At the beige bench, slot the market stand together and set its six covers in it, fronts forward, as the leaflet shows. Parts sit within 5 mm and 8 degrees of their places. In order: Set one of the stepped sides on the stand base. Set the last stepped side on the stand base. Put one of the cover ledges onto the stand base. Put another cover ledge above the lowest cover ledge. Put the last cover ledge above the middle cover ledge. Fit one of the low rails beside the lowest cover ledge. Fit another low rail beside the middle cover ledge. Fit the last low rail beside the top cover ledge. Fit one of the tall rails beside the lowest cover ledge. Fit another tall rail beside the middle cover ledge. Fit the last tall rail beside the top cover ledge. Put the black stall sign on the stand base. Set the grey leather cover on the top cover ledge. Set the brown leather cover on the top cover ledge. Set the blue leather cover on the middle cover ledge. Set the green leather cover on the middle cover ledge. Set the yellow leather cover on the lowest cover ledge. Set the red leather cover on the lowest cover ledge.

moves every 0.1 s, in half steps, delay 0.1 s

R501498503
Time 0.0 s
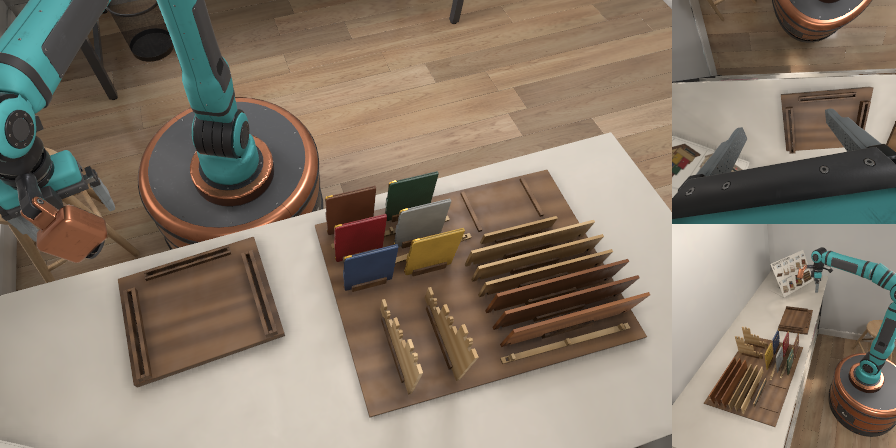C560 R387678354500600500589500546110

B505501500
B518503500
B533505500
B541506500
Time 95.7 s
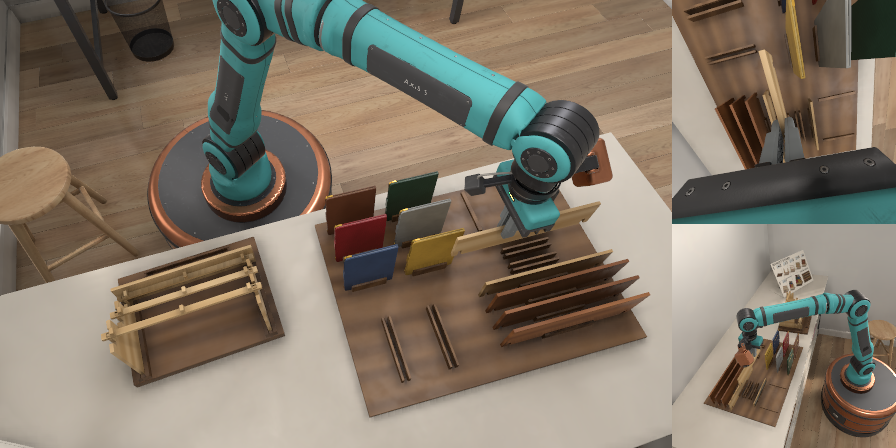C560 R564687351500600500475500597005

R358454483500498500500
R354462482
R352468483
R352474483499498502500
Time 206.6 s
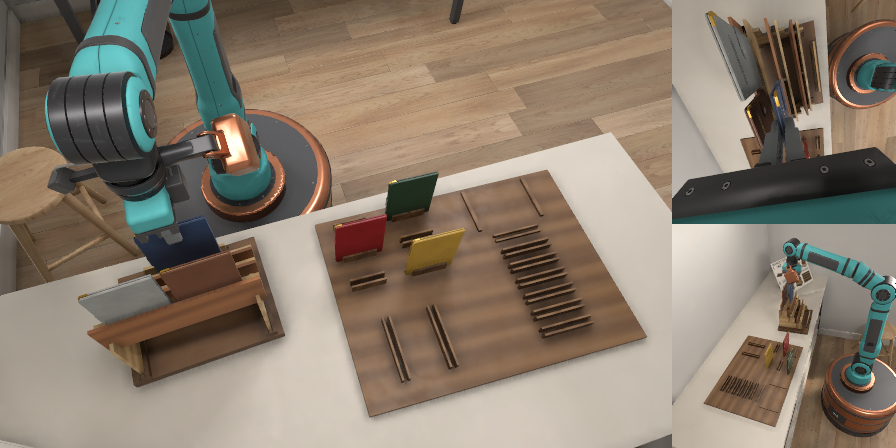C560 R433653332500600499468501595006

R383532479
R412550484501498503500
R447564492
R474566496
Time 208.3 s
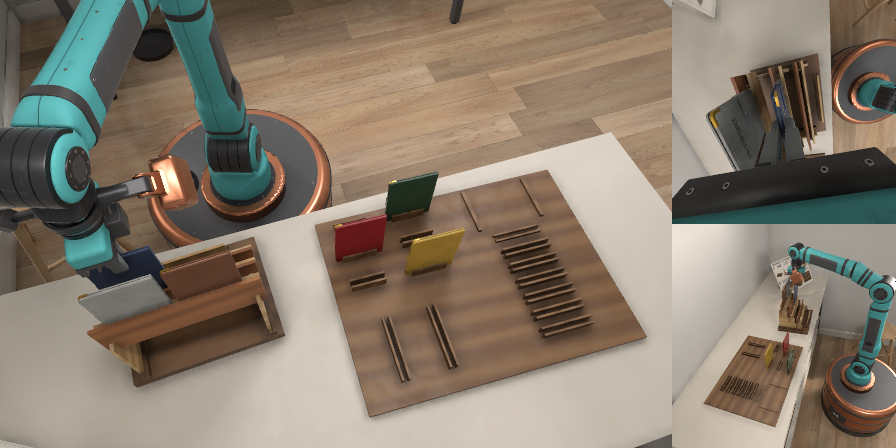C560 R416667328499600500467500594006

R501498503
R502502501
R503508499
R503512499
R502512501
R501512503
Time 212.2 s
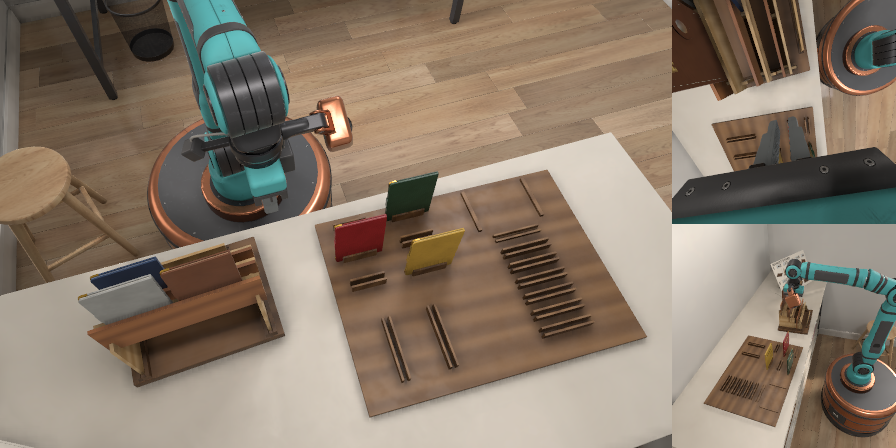C560 R471668356499600499471500596014

R630536568
R628536567501502498500
R628538567
R628540567502504496500
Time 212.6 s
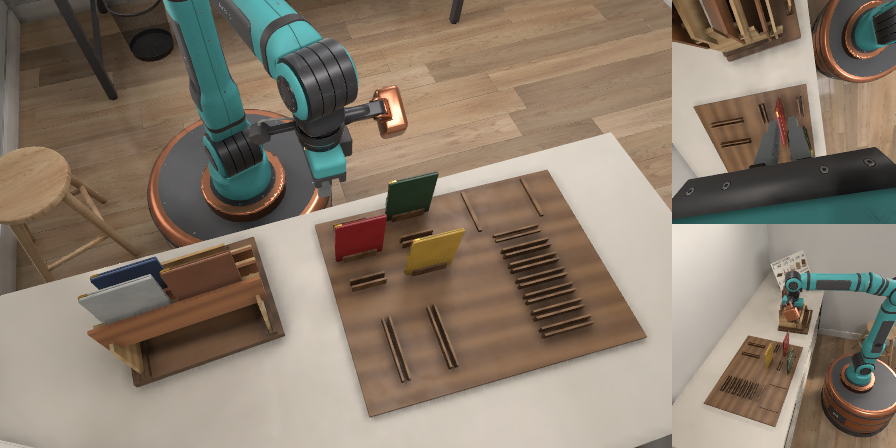C560 R492674366499600499473501596014

R628542567
R626544566
R624548567501502498500
R621554564501502498500
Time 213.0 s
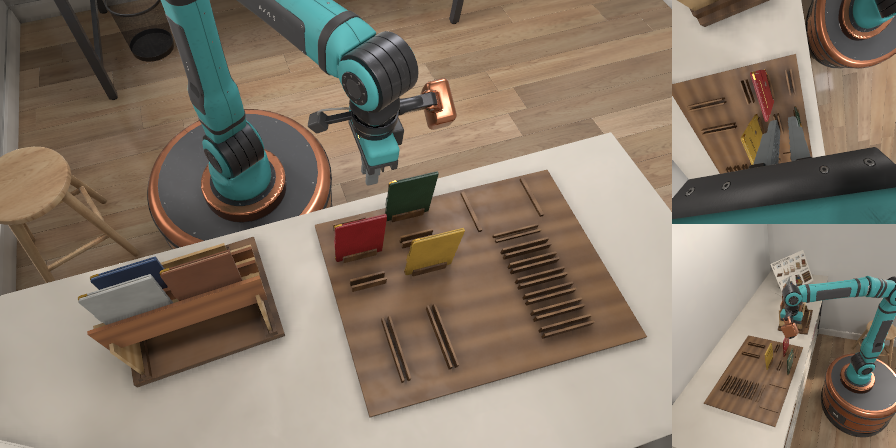C560 R512680376499600499474501597014

R603558555
R580558543
R549544528
R524528514
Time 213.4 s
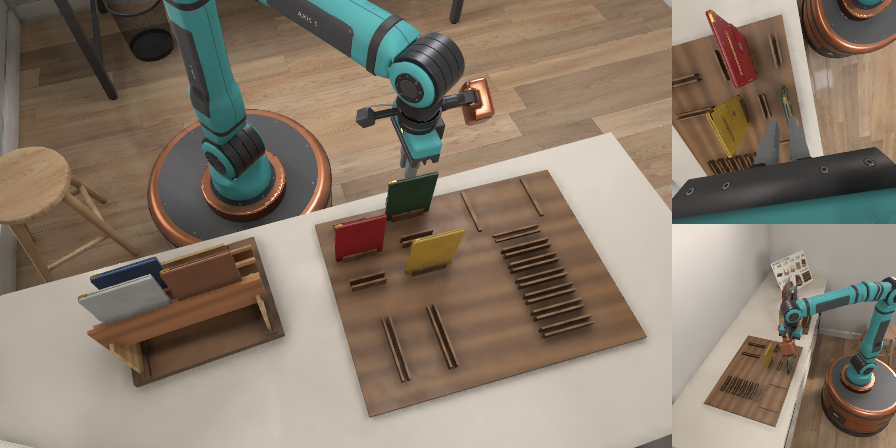C560 R530690386499600499475501597014

hold
hold
hold
hold
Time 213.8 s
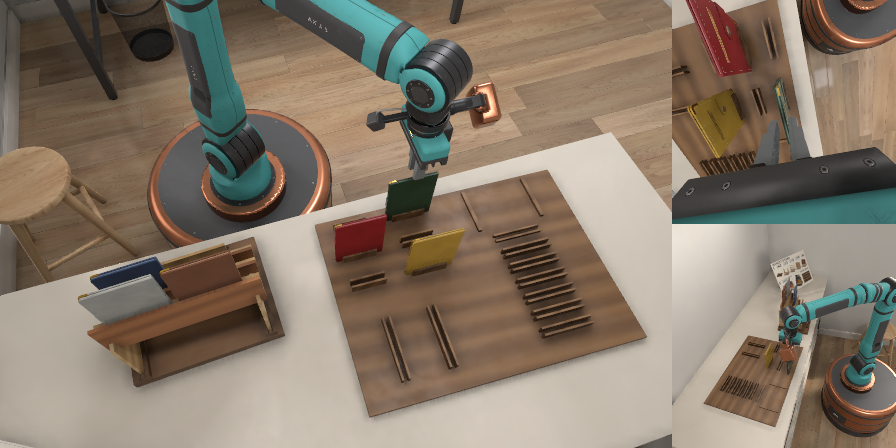C560 R532693387500600500475500597014

hold
hold
R496496500
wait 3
R498522499500500500512
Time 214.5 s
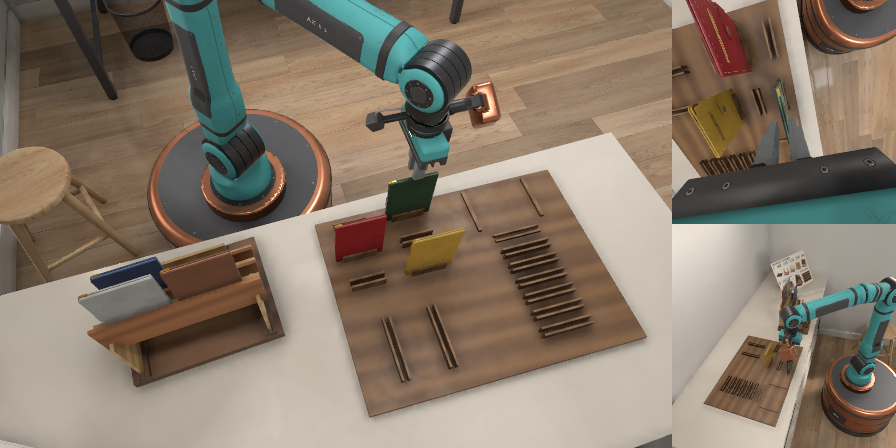C560 R532693387500600500475500597014

R497546501
R497558501500502500500
R497554501
R497534501
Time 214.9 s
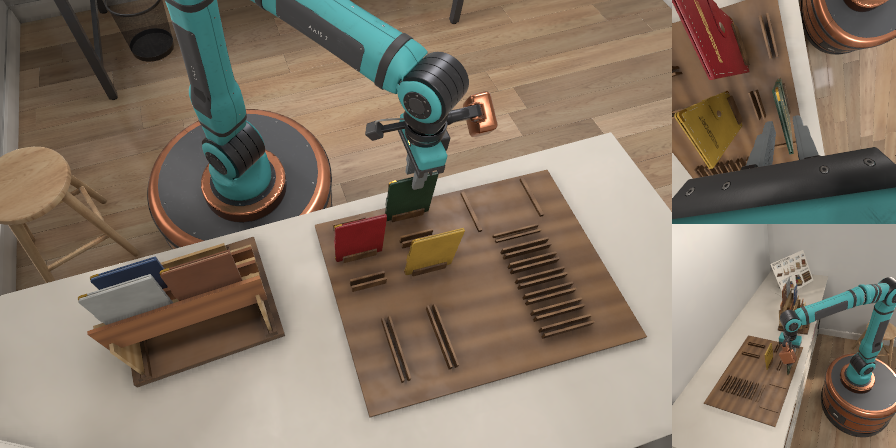C560 R532700386500600500476500597026

hold
hold
hold
hold
R497498501500500500474
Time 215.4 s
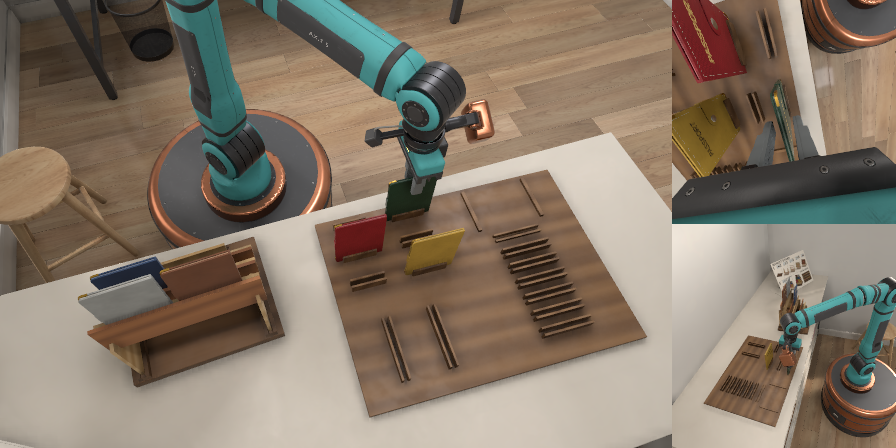C560 R532703386500600500476500597026

hold
hold
hold
R497484501
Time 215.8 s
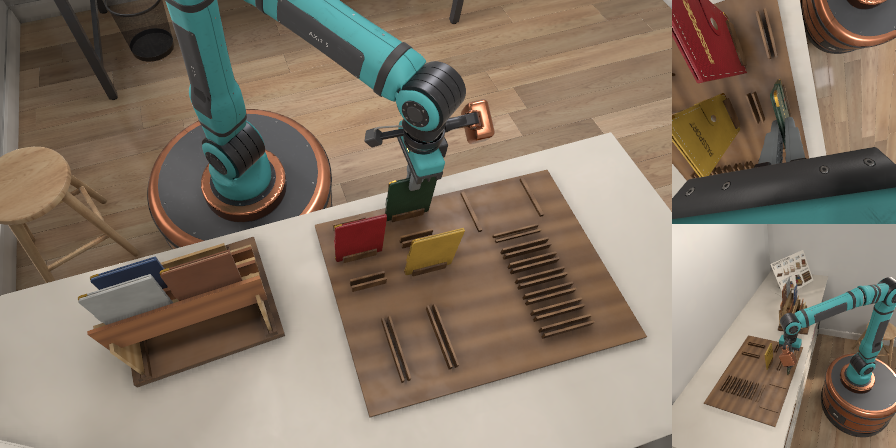C560 R532703386500600500476500597006

R497460501
R496426498
R494392498
R480372490
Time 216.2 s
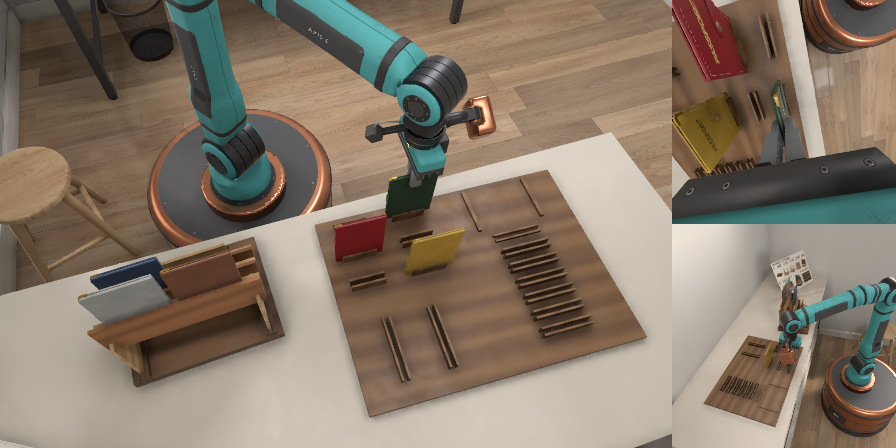C560 R532698386500600500476500597006

R460366482
R435374469500498500500
R416390457
R399406446
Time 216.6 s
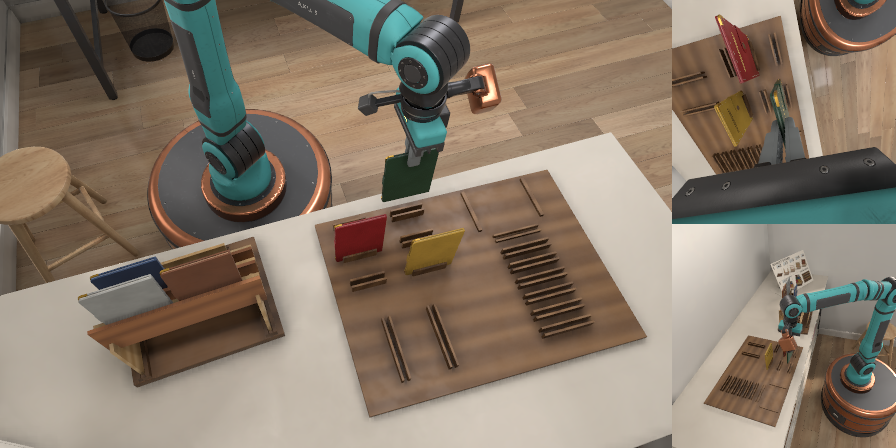C560 R527679384500600500476500597006

R388422442499498502500
R381432437499496502500
R375442436
R374450434499496502500
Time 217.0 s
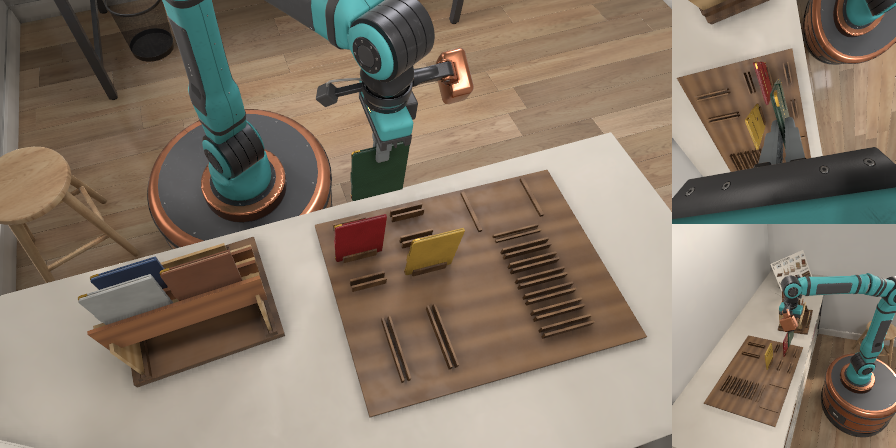C560 R511665375501600500474500597006

R370458432499496502500
R371464430499496502500
R369468430499496502500
R369472430499496502500
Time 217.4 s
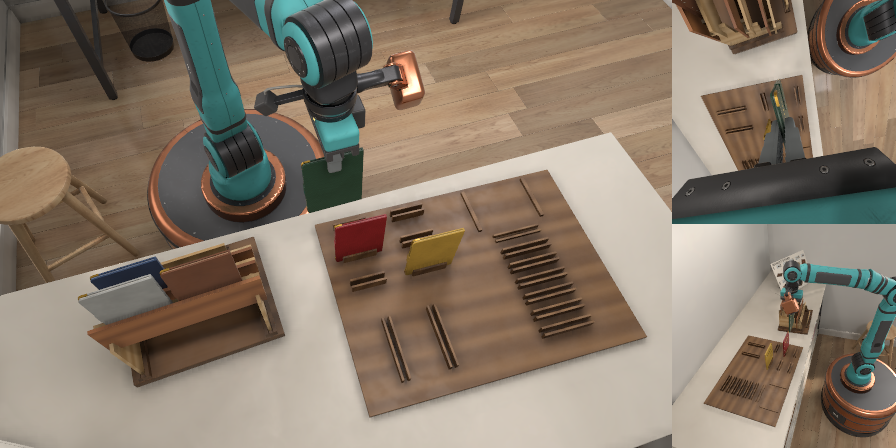C560 R491658364501600500472500596006

R367476429499496502500
R366480431499496502500
R367484429499496502500
R367490429
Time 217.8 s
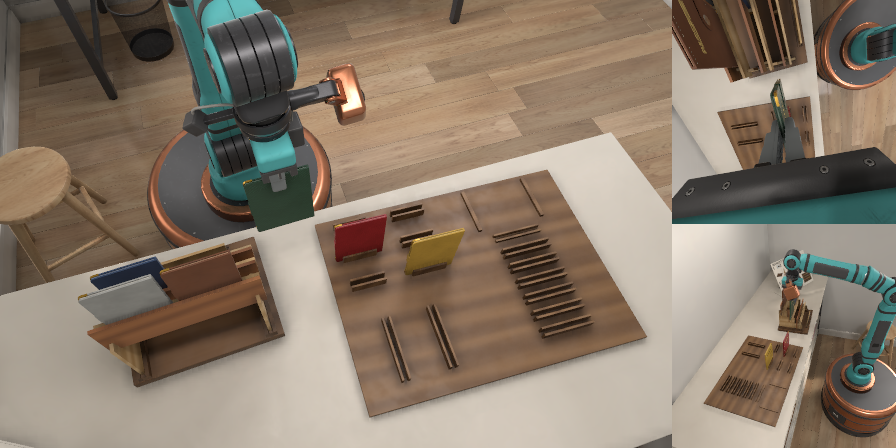C560 R471654353501600500470500595006

R367500429499496502500
R377520435
R400544449
R430562465
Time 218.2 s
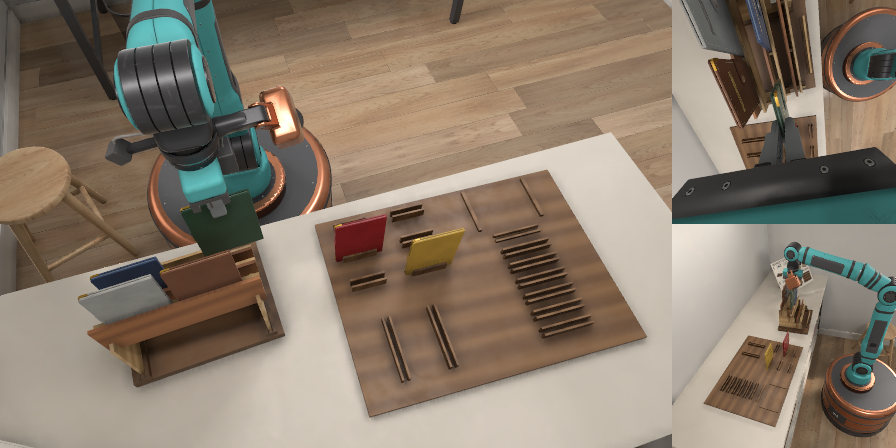C560 R451653342501600500468500595006

R460572482
R483562493
R494540500
R499518502
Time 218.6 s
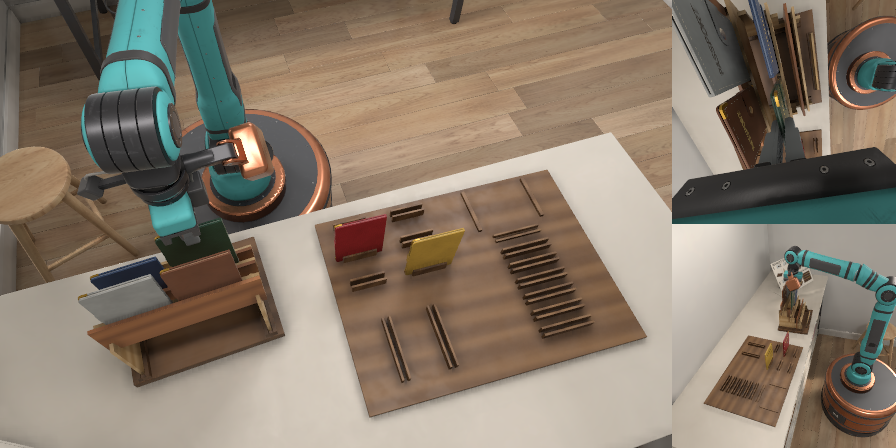C560 R442664337500600500467500595006

hold
hold
hold
hold
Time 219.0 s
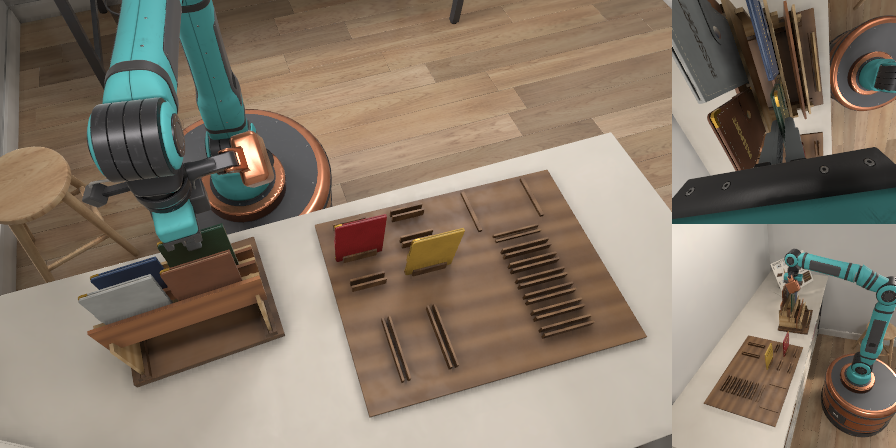C560 R442666337500600500467500595006

hold
hold
R503498503
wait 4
R499498502
R499504502
R500508500
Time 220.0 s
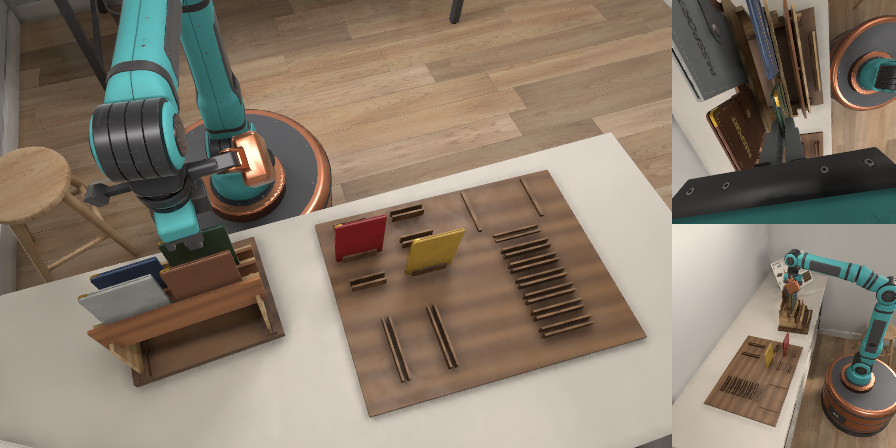C560 R442666337500600500467500595006

R500512500
R500512500
R499512502
R501512503
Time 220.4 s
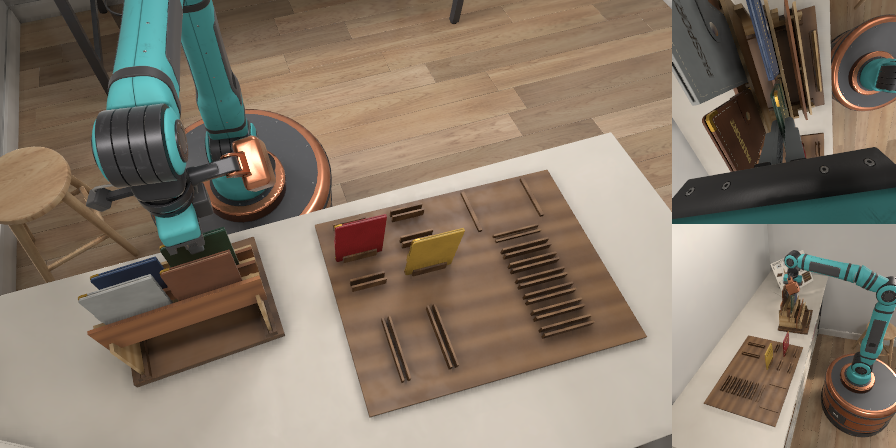C560 R442669336500600500467500595006

R501514503
R501514503
R499514502
R499512502
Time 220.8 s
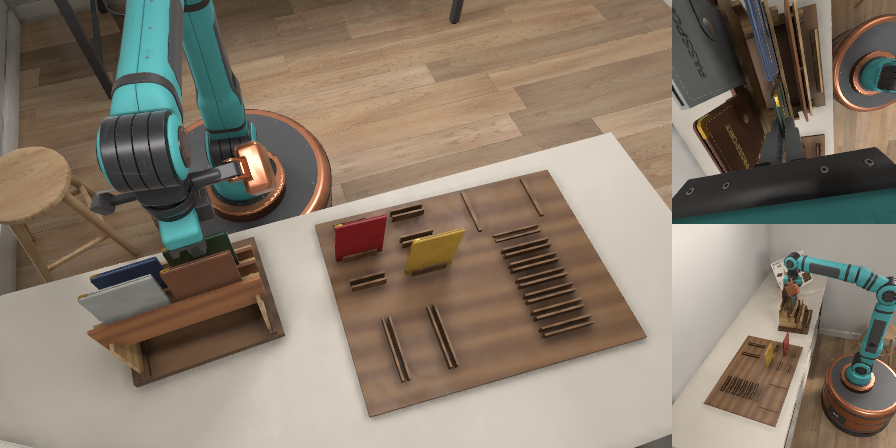C560 R442672337500600500467500595006

R499512502
R501510503
R501508503
hold
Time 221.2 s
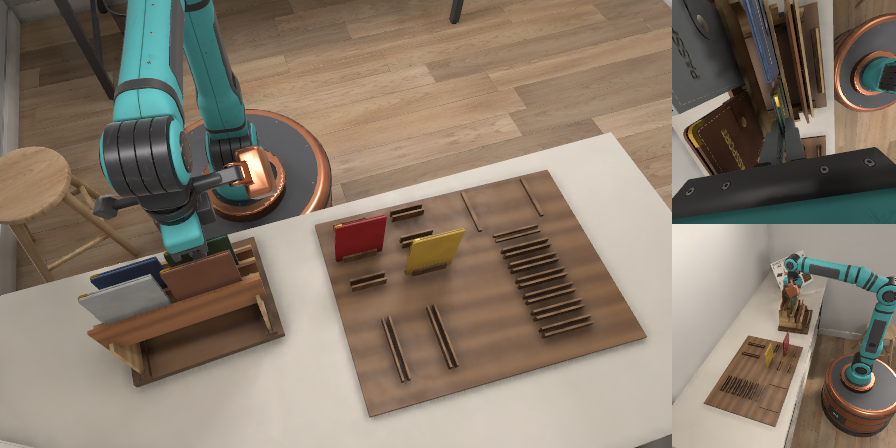C560 R442674336500600500467500595006

hold
hold
R499498502500500500510
R499498502500500500508
hold
